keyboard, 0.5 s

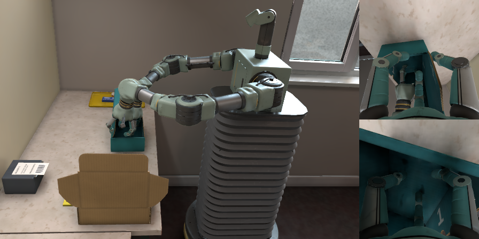R -196 827 1453, -21 98 2, 97 21 -11, 59, tips 0 -37 147, 35 17 145, -31 17 145. L -209 712 1250, -22 94 26, -81 -3 -59, 51, tips 0 35 147, 29 -16 147, -29 -17 146. Base. Camera 1627, 4 46 89, 100 -8 0

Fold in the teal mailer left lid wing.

R> z2 index -4 2 2 middle -1 2 1 L> d14 r3 w59 i1 q10 j4 x3 thumb 0 -3 0
